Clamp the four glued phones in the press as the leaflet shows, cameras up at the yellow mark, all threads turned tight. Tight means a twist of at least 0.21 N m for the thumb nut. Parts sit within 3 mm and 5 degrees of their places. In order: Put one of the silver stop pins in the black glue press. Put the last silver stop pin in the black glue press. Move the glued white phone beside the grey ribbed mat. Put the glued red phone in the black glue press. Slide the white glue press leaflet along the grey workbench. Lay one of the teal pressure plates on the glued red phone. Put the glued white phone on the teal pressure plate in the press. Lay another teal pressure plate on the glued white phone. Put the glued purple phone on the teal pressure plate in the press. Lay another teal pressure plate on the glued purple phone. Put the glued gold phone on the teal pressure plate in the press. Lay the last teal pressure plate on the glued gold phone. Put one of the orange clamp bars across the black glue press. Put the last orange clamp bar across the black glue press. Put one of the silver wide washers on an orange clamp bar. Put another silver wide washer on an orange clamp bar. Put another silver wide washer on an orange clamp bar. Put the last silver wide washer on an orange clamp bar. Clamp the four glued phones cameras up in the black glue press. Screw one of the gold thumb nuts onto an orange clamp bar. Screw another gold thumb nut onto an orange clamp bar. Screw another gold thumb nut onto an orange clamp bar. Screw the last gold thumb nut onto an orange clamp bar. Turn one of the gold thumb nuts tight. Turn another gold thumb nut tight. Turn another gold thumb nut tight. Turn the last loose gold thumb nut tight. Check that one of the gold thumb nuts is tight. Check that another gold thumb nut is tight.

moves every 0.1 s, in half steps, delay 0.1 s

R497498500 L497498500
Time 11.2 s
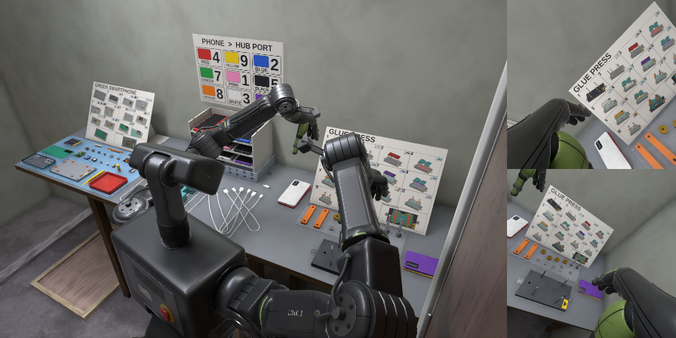C534 R552635413499600500567500575096t515488623i521606624m504606625r487607622l472604602e532607321 L536653517500600499434499425096t515512623i521394624m504394625r487393622l472396602e455645504

R494492499502500499500
R492470499508500494500
R485434497517500486500
R474394491527500480500
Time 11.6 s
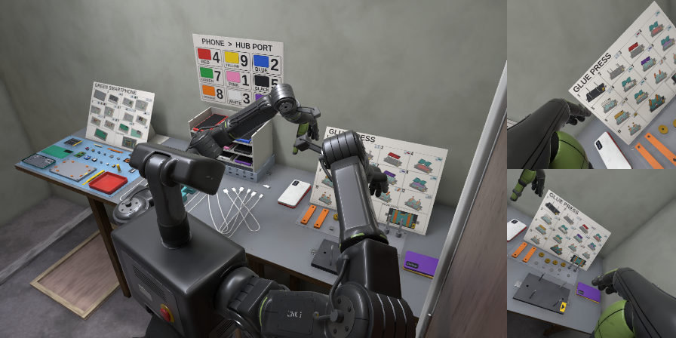C534 R552628413504600506566493574096t515488623i521606624m504606625r487607622l472604602e530607320 L536653517499600499434499425096t515512623i521394624m504394625r487393622l472396602e455645504

R456358479538498474500
R435332463546498467500e444504461
R410318442550496463500e433508454
R386322420553494461500e433518454
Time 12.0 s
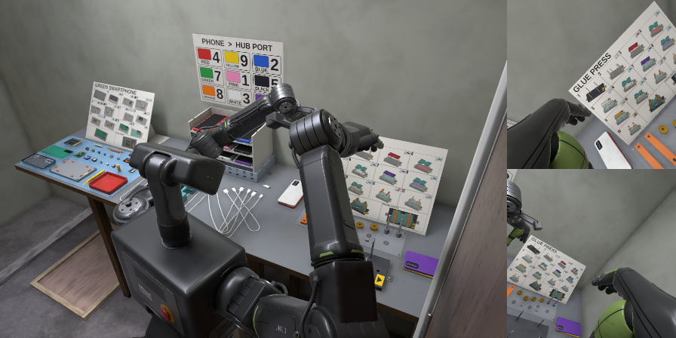C534 R539594406526589537559455567096t515488623i521606624m504606625r487607622l472604602e518608312 L536653517499600499434499425096t515512623i521394624m504394625r487393622l472396602e455645504

R368336402553494461500e436528455
R359360391550492460500e437532456
R359390388546490464500
R369420396540492469500
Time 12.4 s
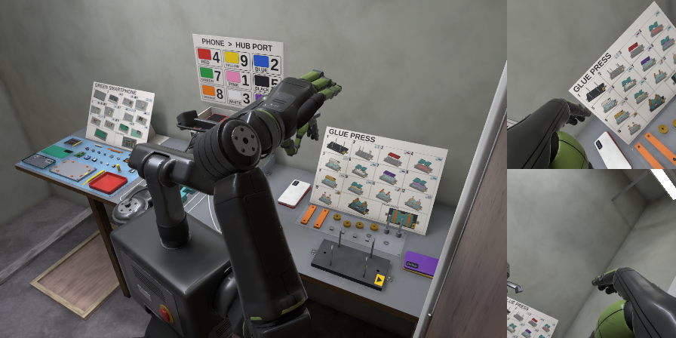C534 R511562384545558568537419545096t515488623i521606624m504606625r487607622l472604602e505614302 L536653517500600499434499425096t515512623i521394624m504394625r487393622l472396602e456645504

R393448415532494476500
R426470442520494483500
R461486472509496492500
R488496495
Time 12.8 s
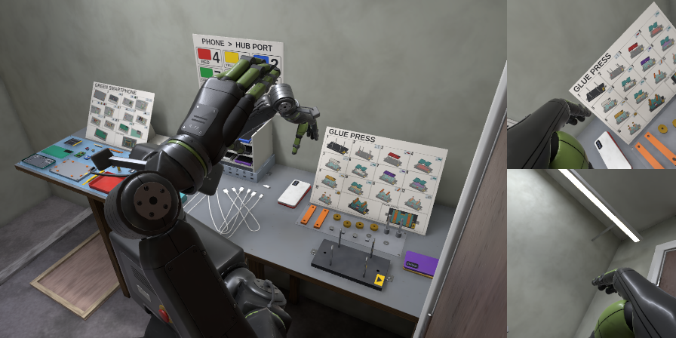C534 R494554371549539578524408532096t515488623i521606624m504606625r487607622l472604602e499619298 L536653516500600500434499425096t515512623i521394624m504394625r487393622l472396602e456645504

R500498503500500500500
hold
hold
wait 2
R497498505
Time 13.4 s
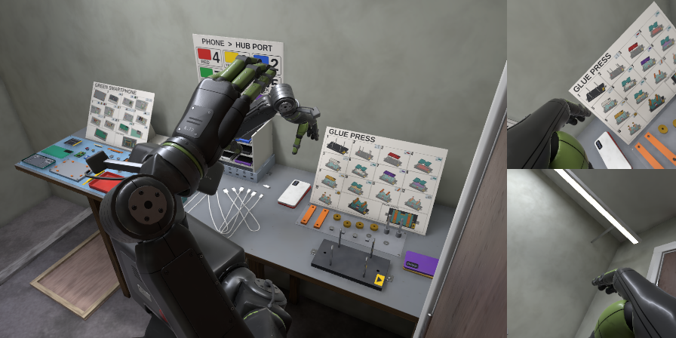C534 R494554371549539578524408532096t515488623i521606624m504606625r487607622l472604602e499619298 L536653517500600500434499425096t515512623i521394624m504394625r487393622l472396602e456645504

hold
hold
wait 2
R498492501e499494498 L498492501e500494500
R498476501e499480498 L498476501e500478500
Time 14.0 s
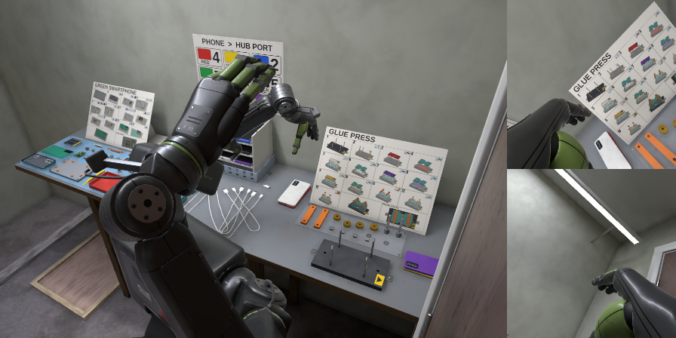C534 R494554371549539578524408532096t515488623i521606624m504606625r487607622l472604602e499618298 L536653517500600500434499425096t515512623i521394624m504394625r487393622l472396602e456644504

R497460503e500462500 L498460501e500462500
R497450503e500452503 L498450501e500452500
R498444501e497450503 L498446501e500448497
R498448501e497452503 L498448501e502452499
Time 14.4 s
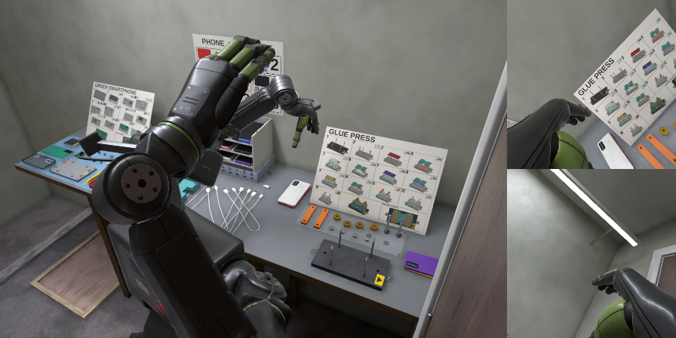C534 R494545371549539578524408532096t515488623i521606624m504606625r487607622l472604602e499609299 L536644517500600500434499425096t515512623i521394624m504394625r487393622l472396602e456634504

R497454503e500456500 L498454501e500456500
R497464503e505464496 L498466501e498464504
R498480501e506478495 L498482501e497478505
hold
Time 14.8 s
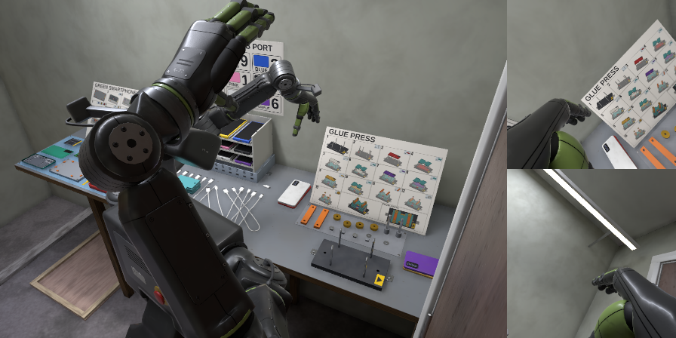C534 R494536371549539578524408532096t515488623i521606624m504606625r487607622l472604602e499601298 L536635517500600500434499425096t515512623i521394624m504394625r487393622l472396602e455627504

hold
hold
hold
hold
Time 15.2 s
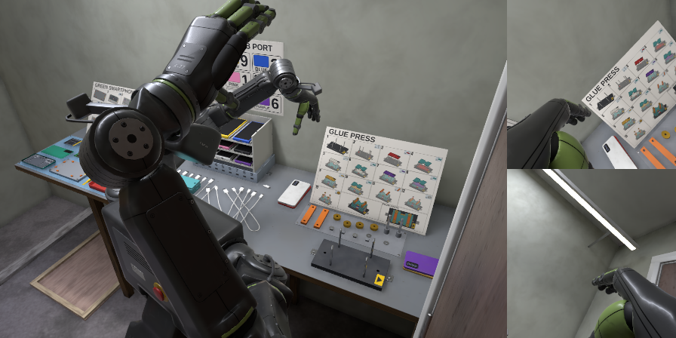C534 R494536371549539578524408532096t515488623i521606624m504606625r487607622l472604602e499601298 L536635517500600500434499425096t515512623i521394624m504394625r487393622l472396602e455627504

B502498494
B508494480
L501498502 B515489463
B521485448
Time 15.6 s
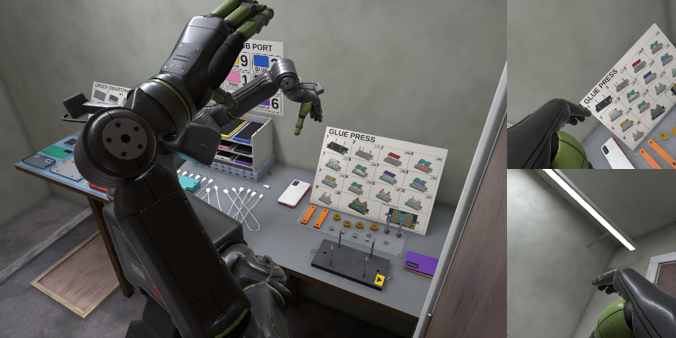C534 R494536369552539576525408531096t515488623i521606624m504606625r487607622l472604602e497601296 L542635513500600500431500428096t515512623i521394624m504394625r487393622l472396602e465627504

B524482438
B526480434
B525480436
B522483444
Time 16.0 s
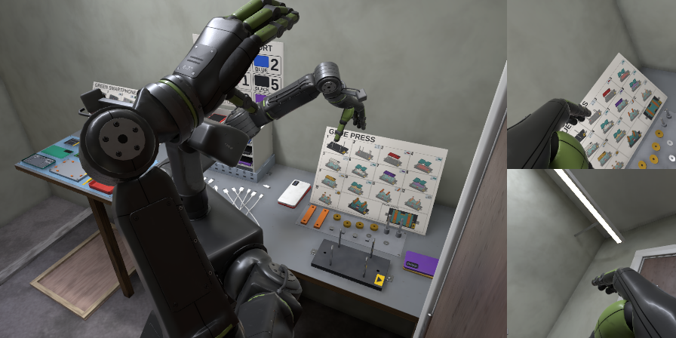C534 R504536364565540565530408526096t515488623i521606624m504606625r487607622l472604602e491601291 L577636496499600499419499442096t515512623i521394624m504394625r487393622l472396602e499627501

B517487455
B511492471
hold
hold
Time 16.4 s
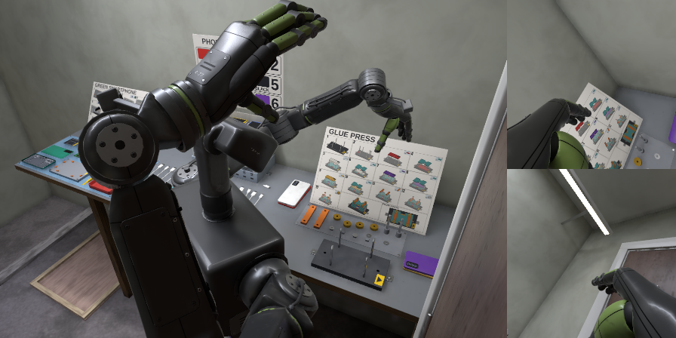C534 R508536358572540557533408522096t515488623i521606624m504606625r487607622l472604602e487601288 L596635481499600500412499452096t515512623i521394624m504394625r487393622l472396602e515627497

hold
hold
hold
hold
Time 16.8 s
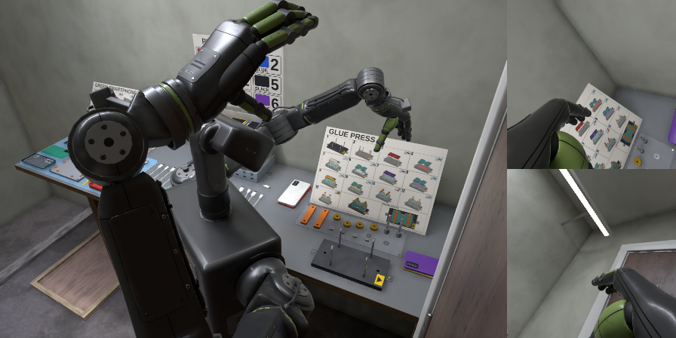C534 R506536359572539557533408522096t515488623i521606624m504606625r487607622l472604602e488601288 L594635482500600500413499451096t515512623i521394624m504394625r487393622l472396602e515627497

hold
hold
hold
L498482504500496500500e498480494
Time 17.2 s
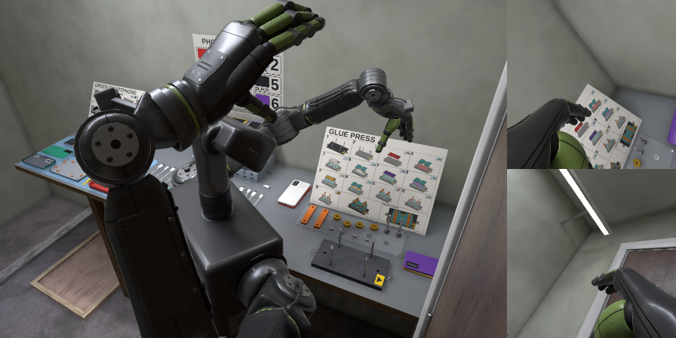C534 R507536358572540557533408522096t515488623i521606624m504606625r487607622l472604602e488601288 L595635482499600500413499451096t515512623i521394624m504394625r487393622l472396602e515627497

L503476503500492500500e495466491
L508520504500486500500
L514580507500478500500
L516618510499474498500
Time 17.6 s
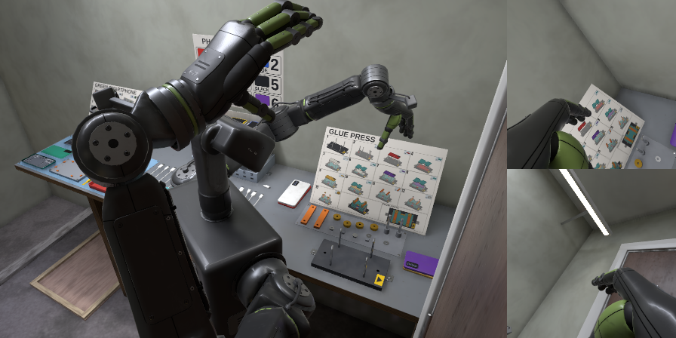C534 R507536358572539557533408522096t515488623i521606624m504606625r487607622l472604602e488601288 L596638482499600500417499444096t515512623i521394624m504394625r487393622l472396602e515627496

L518624509499474498500
L518626509500472500500e507564499
L516624507500472500500e508560494
L516624507500472500500e510558487
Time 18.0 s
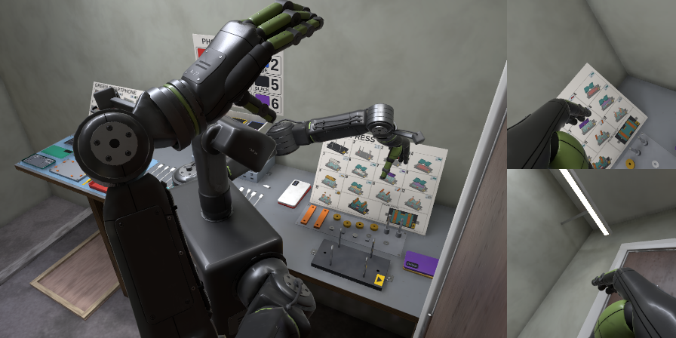C534 R507536359572540557533408522096t515488623i521606624m504606625r487607622l472604602e488601288 L601665484500600500430499429096t515512623i521394624m504394625r487393622l472396602e517641496

L515622508502474499500
L515614508502476499500
L512604505499478498500
L509578505499482498500
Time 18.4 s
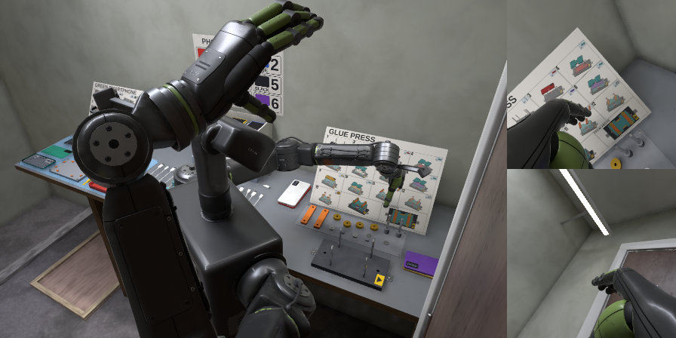C534 R507536358572540557533408522096t515488623i521606624m504606625r487607622l472604602e488601288 L604691485500600500445500417096t515512623i521394624m504394625r487393622l472396602e520653491

L505552503500488500500
L503522503502494499500
L498506501
hold
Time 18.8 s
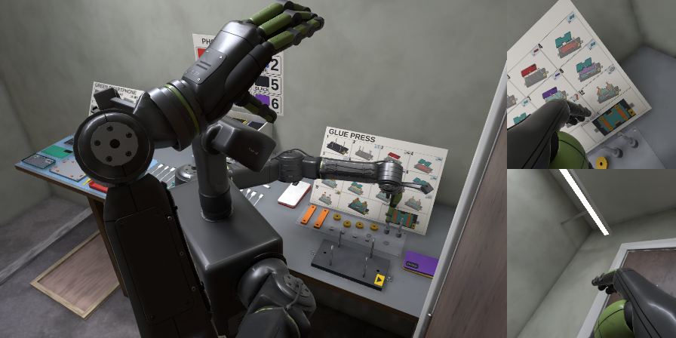C534 R507536358572540557533408522096t515488623i521606624m504606625r487607622l472604602e488601288 L606701486500600500452500413096t515512623i521394624m504394625r487393622l472396602e521657489

hold
hold
hold
L498496501
L497496503
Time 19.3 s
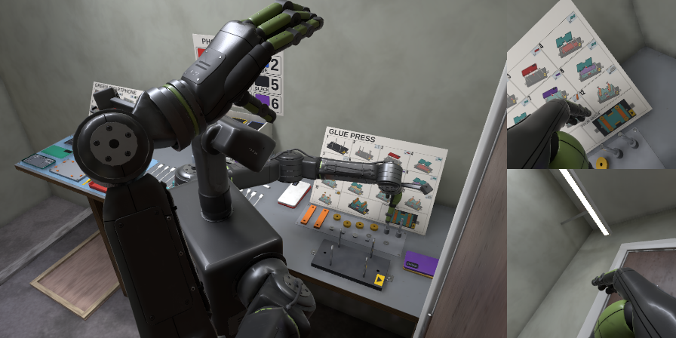C534 R507536358572540557533408522096t515488623i521606624m504606625r487607622l472604602e488601288 L606700486500600500451500413096t515512623i521394624m504394625r487393622l472396602e521657489

L497496503
hold
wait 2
Li501500500r500508501l500501501
Li502500500m501500500r500538496l502520507
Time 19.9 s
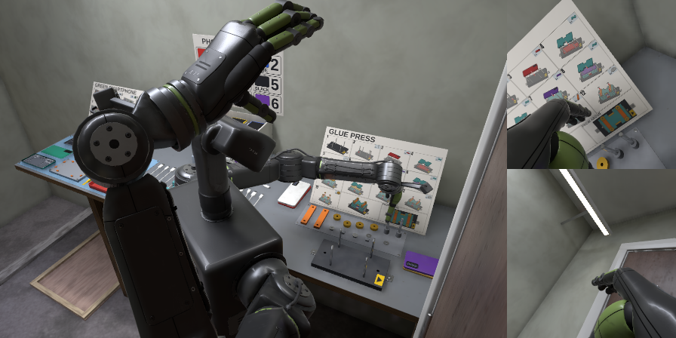C534 R507536358572539557533408522096t515488623i521606624m504606625r487607622l472604602e488601288 L605700486500600500451500413096t515512623i521394624m504394625r487395622l472396602e520657489

Lm502500500r502563471l505552499
Li502500500r502555450l507563471
Lr502528451l505543452
Lr501505472l502514460
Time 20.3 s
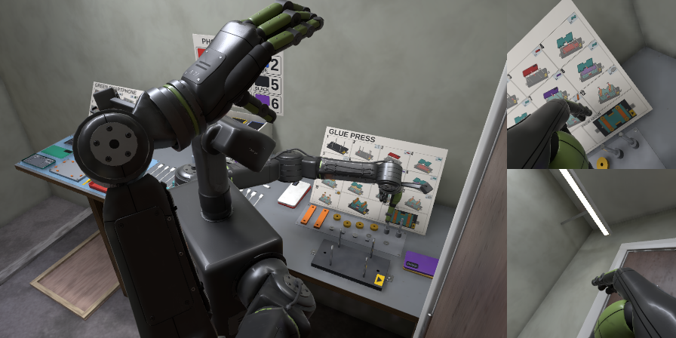C534 R507536358572539557533408522096t515488623i521606624m504606625r487607622l472604602e488601288 L605700486500600500451500413096t515512623i524395624m506394625r490460577l479462579e520657489

Ll501500484
Lr500499497l501500498
L498500501t500489501i500515501m500512500r500500498l500500497
L498502501t500488501
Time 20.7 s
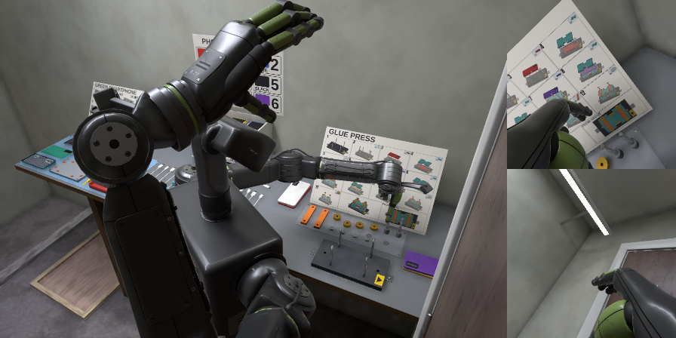C534 R507536358572539557533408522096t515488623i521606624m504606625r487607622l472604602e488601288 L605700486500600500451500413096t515510624i524398625m506396625r490459567l479462562e520657489

L497504503t500487501i500513500m500512500
L498506504t500488500i500510500m500512500
L498506504t500487500i500512500m500512500l501500500
L498506501t500488500i500512500m500512500
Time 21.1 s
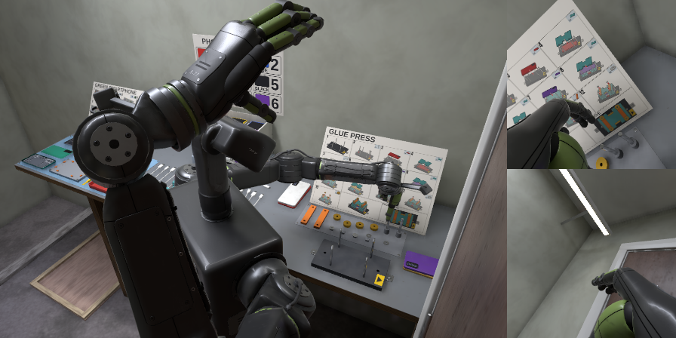C534 R507536358572539557533408522096t515488623i521606624m504606625r487607622l472604602e488601288 L605702486500600500451500413063t515493624i524416626m506413625r490460566l478461560e520657489

L498504501t500489500i500511500m500512500
L498504501t500490500i500512500m500512500
L497506503t500490500i500510500m500512500
L497506503t500491500i500506500m500505500
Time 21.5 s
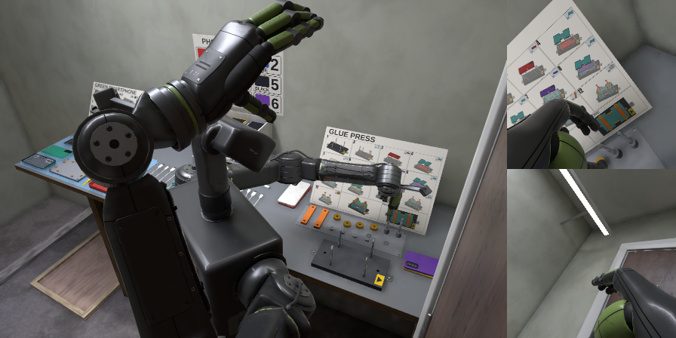C534 R507536358572539557533408522096t515488623i521606624m504606625r487607622l472604602e488601288 L605703486500600500451500413036t515480624i524431626m506428625r490460566l479461560e520658489

L498506504t500496500i500503500m500505500
L500504503t500497500
L498512501t500498499i500503499m500502499
L498528501t501487497i499507498m500506498r500500498l500499498
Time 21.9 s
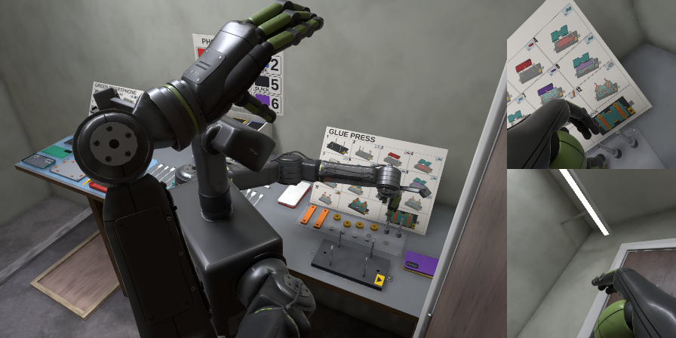C534 R507536358572539557533408522096t515488623i521606624m504606625r487607622l472604602e488601288 L605705486500600500451500413027t515475624i524434625m506433625r490460566l479461560e520659489

L497538503t500496499i500502499m500502499r501500500l500500499e500512497
L498534501t501490498i499504499m500505499r500500498l500500498
L498524501t499505501i500496501m501498501r500500501l500500501
L498510501i500496501
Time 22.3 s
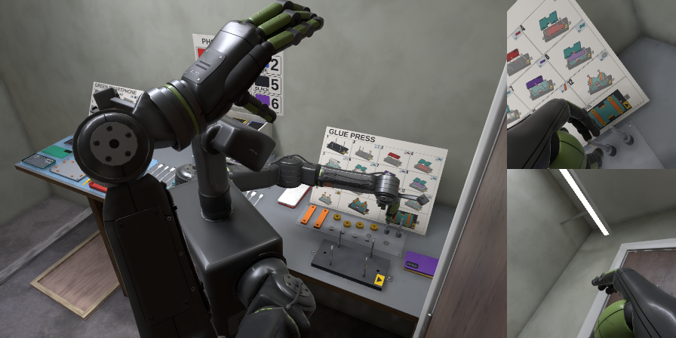C534 R507536358572540557533408522096t515488623i521606624m504606625r487607622l472604602e488601288 L605712486500600500451500413014t516466623i523438624m506437624r490460564l479461558e520662488

Lt499506502
hold
L498498501
Lt500494500i500504500m500504500
hold
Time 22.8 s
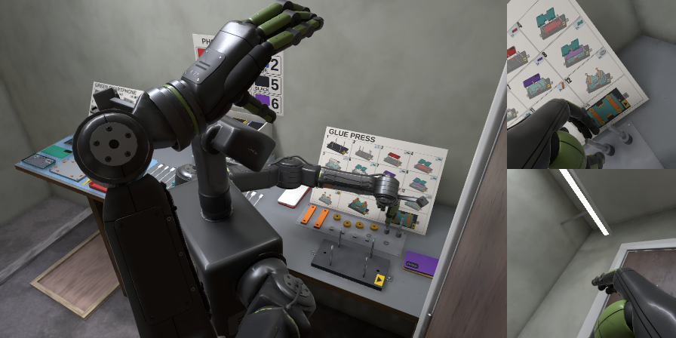C534 R507536358572539557533408522096t515488623i521606624m504606625r487607622l472604602e488601288 L605713486500600500451500413022t515472625i523434625m507435625r490460566l478461559e520662488

Lt500494500i500504500m500505500
Lt500495500i500504500m500505500
Lt500496500i500504500m500505500
Lt500495500i500504500m500505500
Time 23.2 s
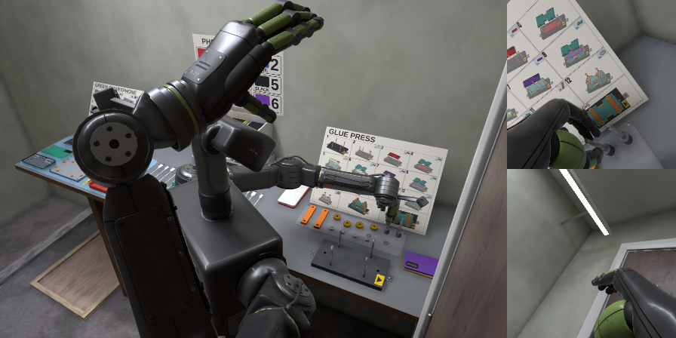C534 R507536358572539557533408522096t515488623i521606624m504606625r487607622l472604602e488601288 L605713486500600500451500413009t515464624i523440625m507441625r490460566l478461559e520662488

Lt500496500i500505500m500505500
Lt500496500i500505500m500505500
Lt500498500i500505500m499500500
Lt500500499i500505500
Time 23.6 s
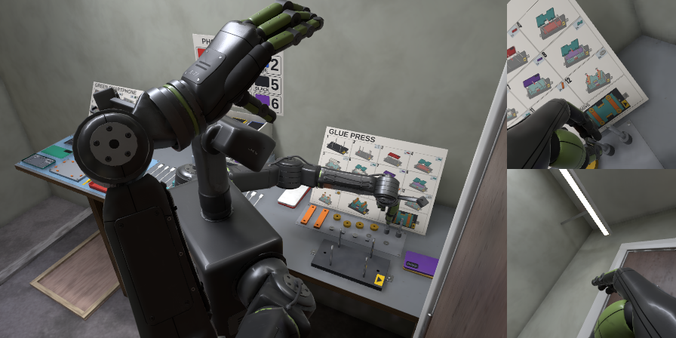C534 R507536358572539557533408522096t515488623i521606624m504606625r487607622l472604602e488601288 L605713486500600500451500413002t515462625i524445625m507445626r490460566l478461559e520662488

Lt500496499i500501500m499503499
Lt500495499r500500498l501500499
Li500499499l501500498
Lr500500497
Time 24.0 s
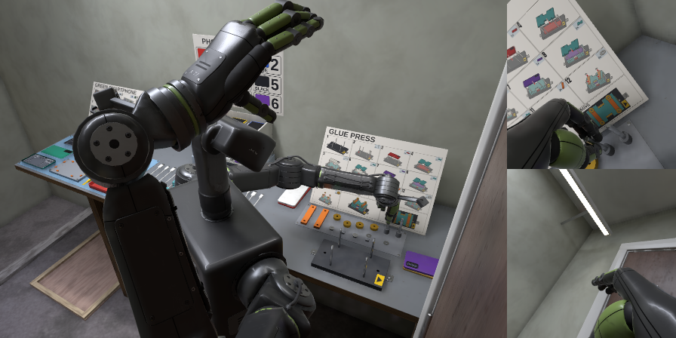C534 R507536358572539557533408522096t515488623i521606624m504606625r487607622l472604602e488601288 L605713486500600500451500413000t515460625i524446626m506445626r490460564l479461558e520662488

Lr500499498l500500498
hold
hold
L497476503
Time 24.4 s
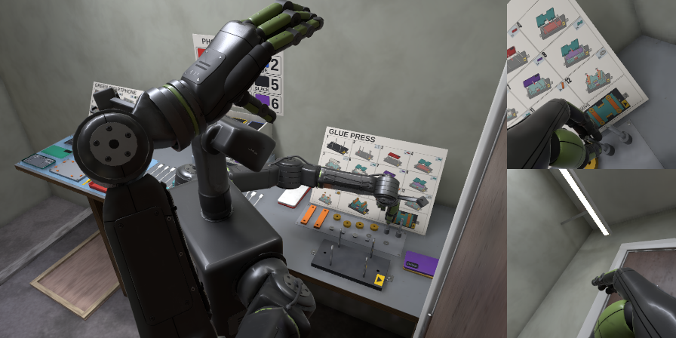C534 R507536358572539557533408522096t515488623i521606624m504606625r487607622l472604602e488601288 L605713486500600500451500413000t515459625i524445625m506445626r490459562l479461557e520662488

L497450503
L498422501
L497408500
L490400498498506501500
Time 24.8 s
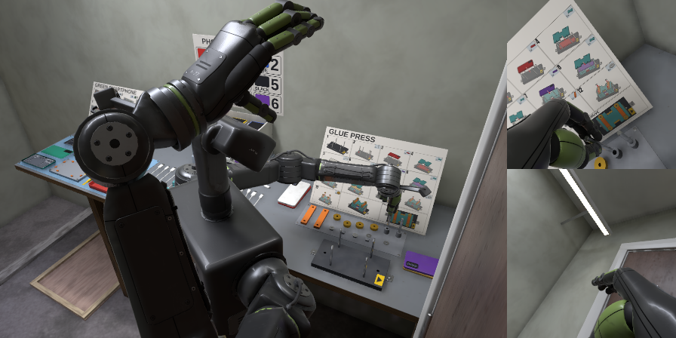C534 R507536358572540557533408522096t515488623i521606624m504606625r487607622l472604602e488601288 L605698486501600500451500413000t515459625i524445625m506445626r490459562l479461557e520656490

L481406493498514501500e491452526
L457434483500532500500
L433466473501550502500
L419486469500560503500
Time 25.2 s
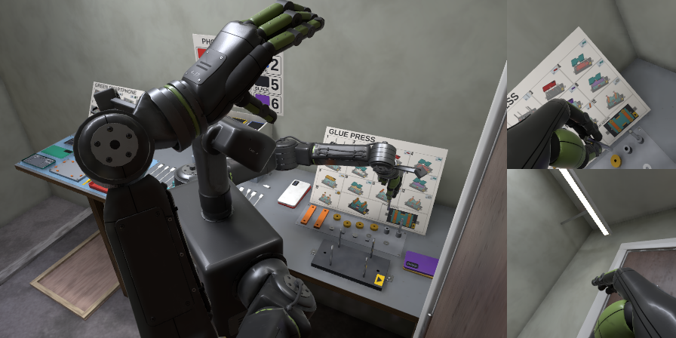C534 R507536358572539557533408522096t515488623i521606624m504606625r487607622l472604602e488601288 L597683483500600500433501426000t515459625i524445625m506445626r490459562l479461557e514650500

L419494466498562501500
L421498465498562501500
L420498463498564501500e431512552
L421498465498564501500e432508546
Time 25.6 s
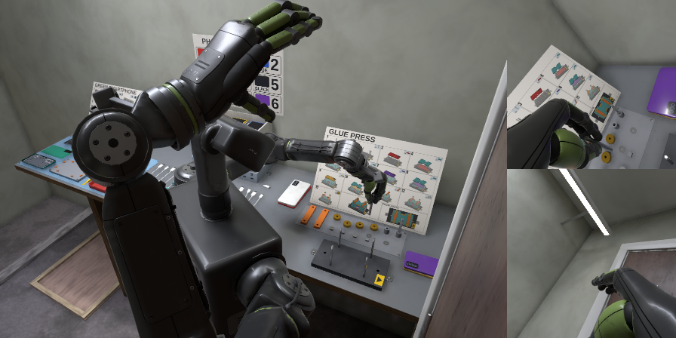C534 R507536359572539557533408522096t515488623i521606624m504606625r487607622l472604602e488601288 L580682475500600501407500464000t515459625i524445625m506445626r490459562l479461557e500654513

L421498465498562501500e435506541
L421498465498562501500e439504536
L421496465498562501500
L420496463498564501500
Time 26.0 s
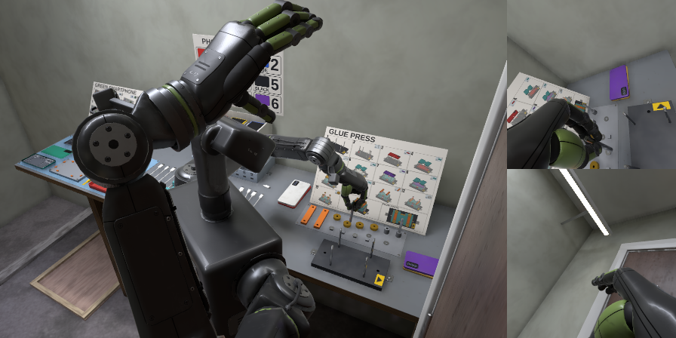C534 R507536359572539557533408522096t515488623i521606624m504606625r487607622l472604602e488601289 L563682467500600501400500509000t515459625i524445625m506445626r490459562l479461557e486654521

L425504464498562501500
L436528470497552503500
L452554477496538501500
L474576488497522500500
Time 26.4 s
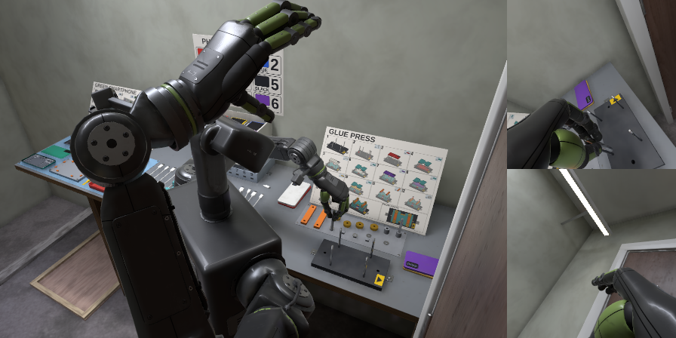C534 R506536358572539557533408522096t515488623i521606624m504606625r487607622l472604602e488601289 L549687461500600500411500545000t515459625i524445625m506446626r490459562l479461557e476658524

L492582496
L500570500
L503550500
L503526500
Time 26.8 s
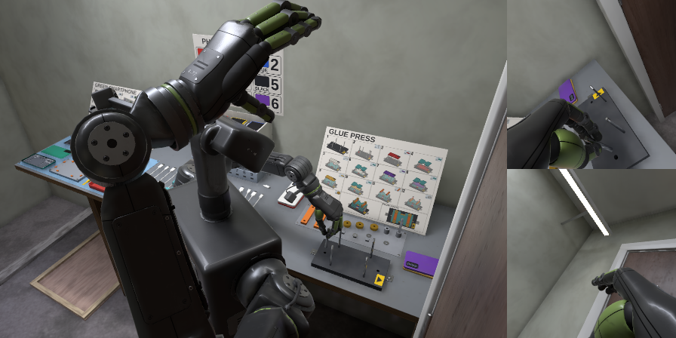C534 R507536359572539557533408522096t515488623i521606624m504606625r487607622l472604602e488601289 L548702460500600500413500549000t515459625i524445625m506446626r490459562l479461557e472666523

hold
hold
hold
hold
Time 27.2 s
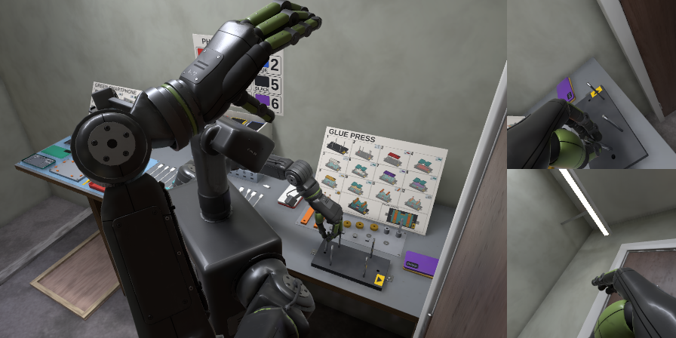C534 R507536359572539557533408522096t515488623i521606624m504606625r487607622l472604602e488601289 L548703460500600500413500548000t515459625i524445625m506446626r490459562l479461557e472666523

hold
L503500500
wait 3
L500500503
L498504507
L498506510
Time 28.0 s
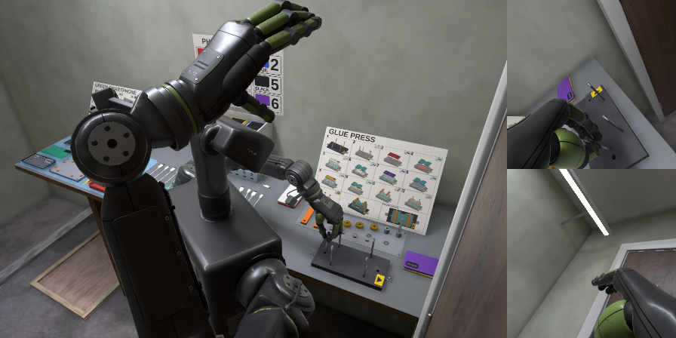C534 R507536358572539557533408522096t515488623i521606624m504606625r487607622l472604602e488601289 L548704460500600500413500548000t515459625i524445625m506446626r490459562l479461557e472667523

L498506510
L498506510
L499508508
L499508506
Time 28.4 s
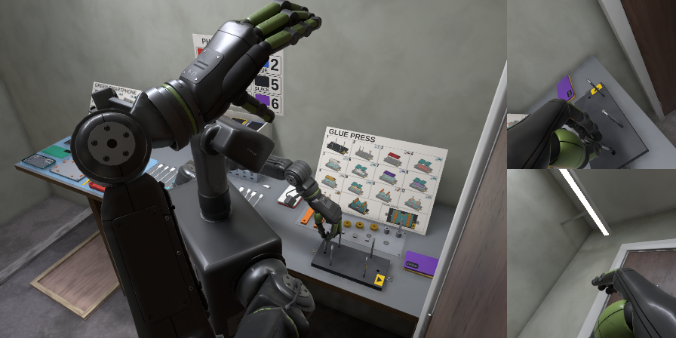C534 R506536359572539557533408522096t515488623i521606624m504606625r487607622l472604602e488601289 L547705462500600500412500548000t515459625i524445625m506446626r490459562l479461557e470667523

L500510503
L501510502
L501508502
L501504502
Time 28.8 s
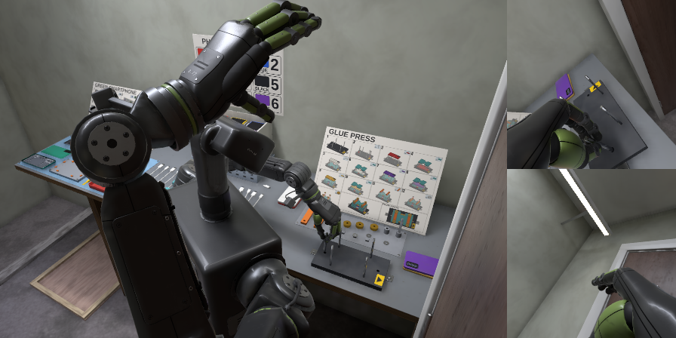C534 R506536359572539557533408522096t515488623i521606624m504606625r487607622l472604602e488601289 L547707463500600500413500548000t515459625i524445625m506446626r490459562l479461557e469668523

L503504500
L503504500
L503504500
L501504502499500498500
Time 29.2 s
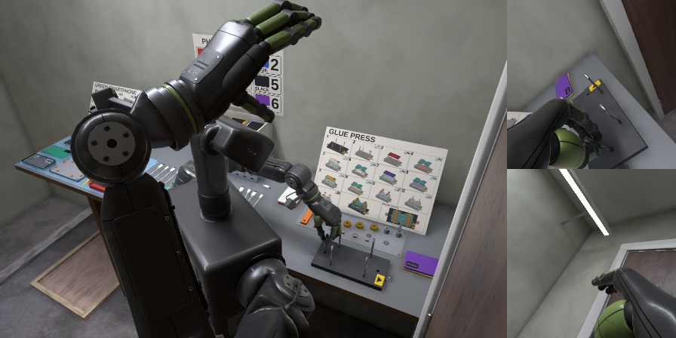C534 R507536359572539557533408522096t515488623i521606624m504606625r487607622l472604602e488601289 L548708463500600500413500548000t515459625i524445625m506446626r490459562l479461557e469668523

L497506500499500496500
L496506501501500494500
L496508501501500494500
L496510501
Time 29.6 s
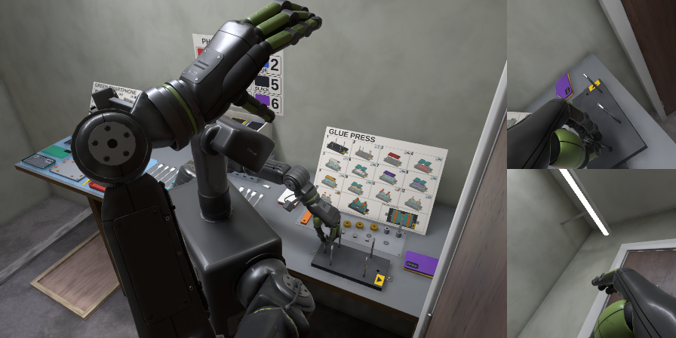C534 R506536359572539557533408522096t515488623i521606624m504606625r487607622l472604602e488601289 L547710463503600500413503548000t515459625i524445625m506446626r490459562l479461557e467669523

L498510501
L500508500
hold
hold
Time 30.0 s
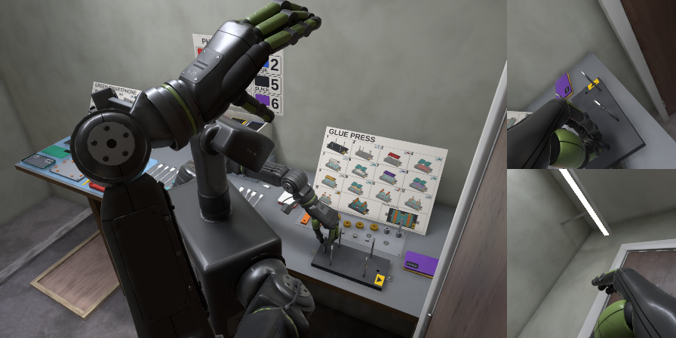C534 R506536359572539557533408522096t515488623i521606624m504606625r487607622l472604602e488601289 L547712463504600500413504548000t515459625i524445625m506446626r490459562l479461557e466670523

hold
Lt500500499i500499500m501500499
Lt500507500i500493501m501493500r500500502l500500502
Lt500513500i501489501m500488500r500501503
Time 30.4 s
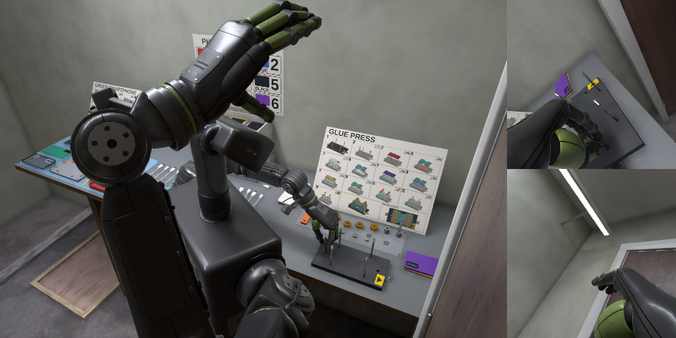C534 R506536359572539557533408522096t515488623i521606624m504606625r487607622l472604602e488601289 L547712463504600500413504548002t515461624i524443625m506444625r490459563l479461557e466670523

Lt500513500i501489500m500488500
Li499493500r500500502l500500502
Lm500497500r500500501
Li499499500
